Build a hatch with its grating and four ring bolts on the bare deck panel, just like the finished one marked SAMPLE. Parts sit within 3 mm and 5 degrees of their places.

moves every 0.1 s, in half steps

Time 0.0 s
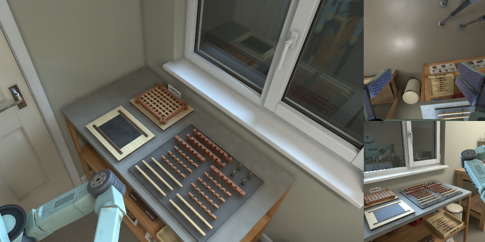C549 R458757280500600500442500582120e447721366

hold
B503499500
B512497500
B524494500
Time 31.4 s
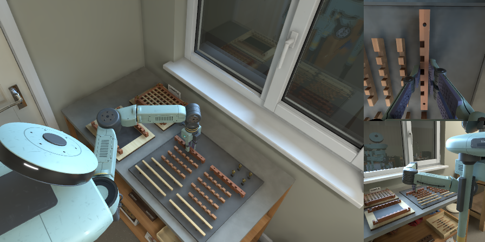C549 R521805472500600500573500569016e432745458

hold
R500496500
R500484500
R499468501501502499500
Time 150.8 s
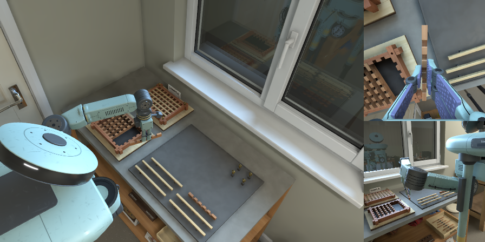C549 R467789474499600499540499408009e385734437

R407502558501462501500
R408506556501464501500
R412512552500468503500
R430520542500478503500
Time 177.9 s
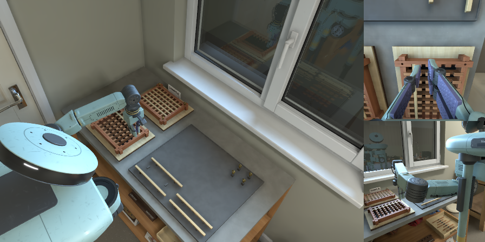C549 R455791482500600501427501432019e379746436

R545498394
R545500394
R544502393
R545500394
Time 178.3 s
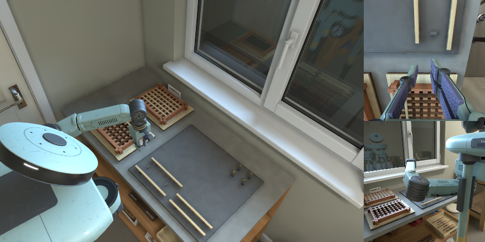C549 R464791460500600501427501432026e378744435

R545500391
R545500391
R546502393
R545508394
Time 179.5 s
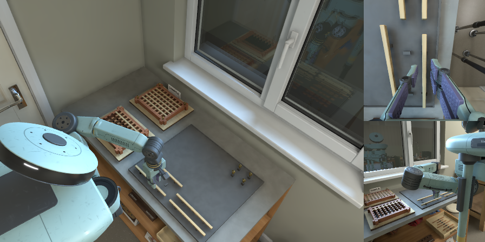C549 R481799419500600500427500432026e394737444

hold
R500502500
R501508501
R501518501
R500526500
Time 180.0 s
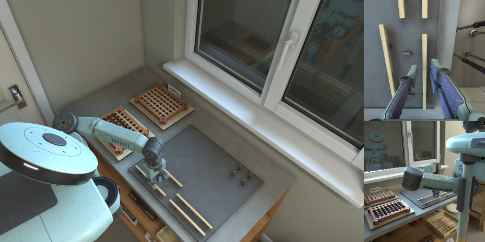C549 R481801419500600500427500432026e394738445

R500528500
R499522499
R500514500
hold
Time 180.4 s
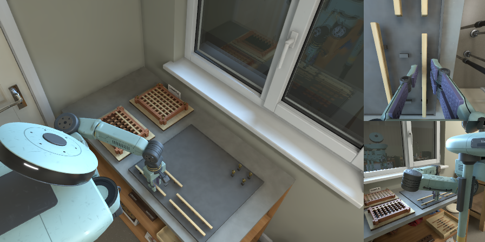C549 R481806419500600500427500432026e394739445

hold
R500500500500500500474
hold
hold
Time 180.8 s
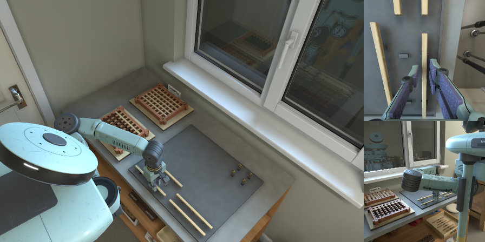C549 R481806419500600500427500432021e394739445

hold
hold
hold
R500496500
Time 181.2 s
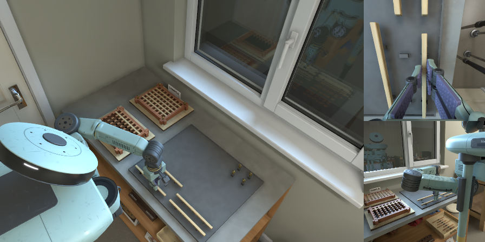C549 R481806419500600500427500432010e394739445

R500484500
R499468504
R491448519
R480436539
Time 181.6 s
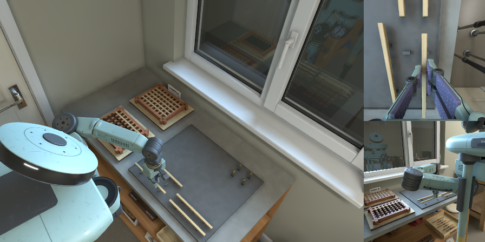C549 R480799421500600500427500432009e393737444

R466444565
R457466583
R452482598
R450494599
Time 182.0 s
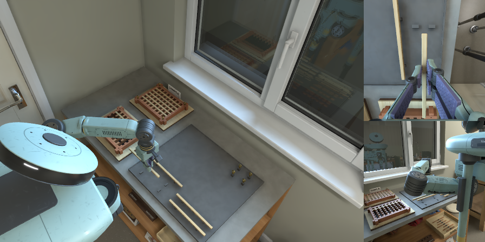C549 R472791437501600499427500432009e382740437

R451498602503500503500
R449502600
R449502600
R450502599
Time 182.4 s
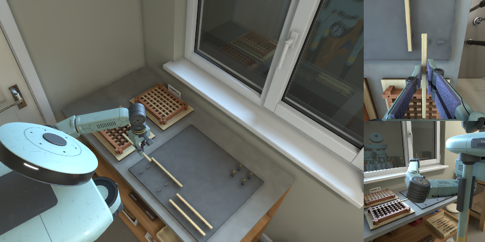C549 R462791458500600500427500432009e376745433

R451502602e490488488
R449502603e495470487
R449502600503500503500e503480497
R449504600
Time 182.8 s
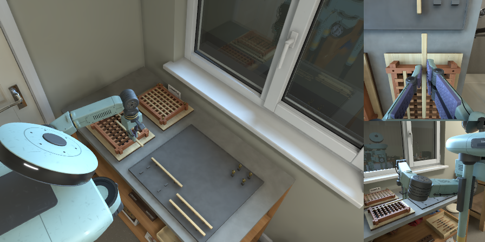C549 R453791477500600500427500432009e376742432

R453512596
R457518586
R468524563
R483526539
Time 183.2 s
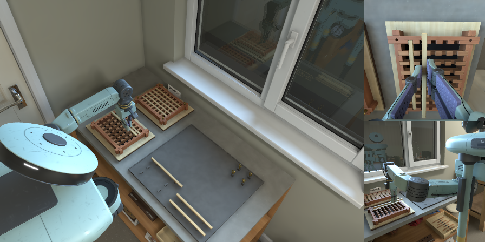C549 R442794497499600500427499432009e378745435

R493522519
R497514506
R500506500
hold
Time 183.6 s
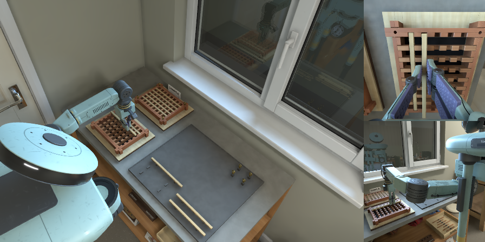C549 R441797499499600501427500432009e378746435

hold
hold
R500504500
R500510500
R500512500
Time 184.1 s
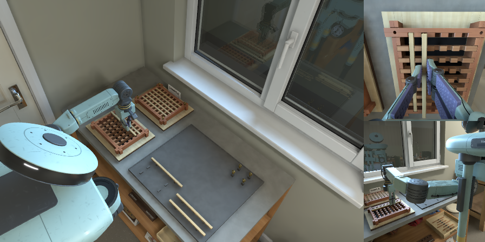C549 R442798499499600501427500432009e378747435

R499508499
R500504497
R501504499
hold
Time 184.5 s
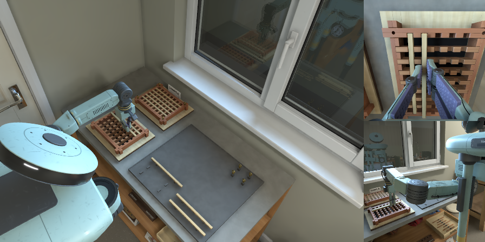C549 R442799498499600501427500432009e378747435

R500504500499500499500
R500502500
R500502500497500497500
R500502500499500499500
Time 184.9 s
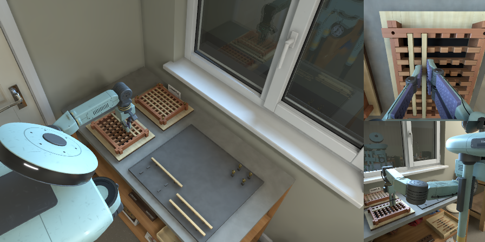C549 R442800498500600500427500432009e378748435

hold
hold
R499500501500500500510
R499500501500500500507
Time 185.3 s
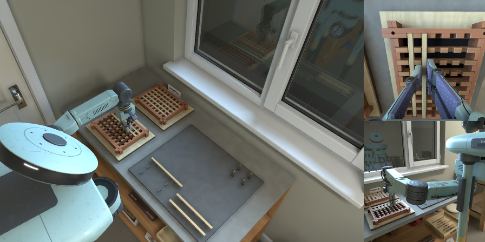C549 R442800499500600500427500432010e378748435

hold
hold
R500498500
R500494500
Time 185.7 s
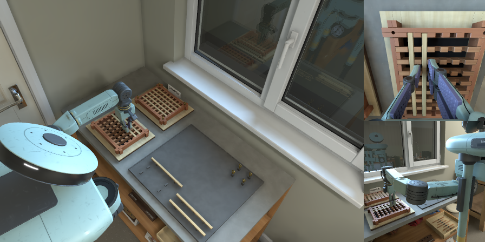C549 R442800499500600500427500432017e378748435

R500490500
R500492500
R500496500
hold
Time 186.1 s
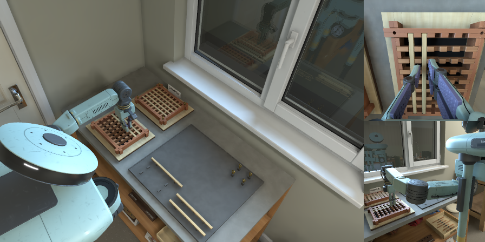C549 R442798499500600500427500432017e378747435

R500500500500500500490
hold
hold
hold
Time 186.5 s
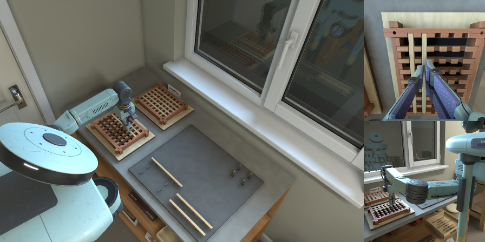C549 R441798499500600500427500432003e378747435

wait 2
R500502500
R500508500
R500512500
R500512500
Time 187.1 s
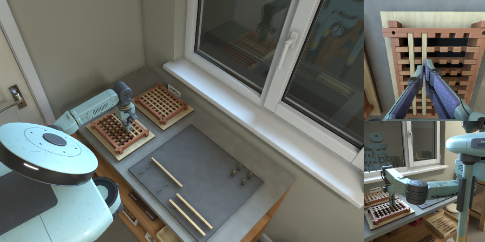C549 R442800499500600500427500432003e378748435

R500508500
hold
hold
R503488497500500500500
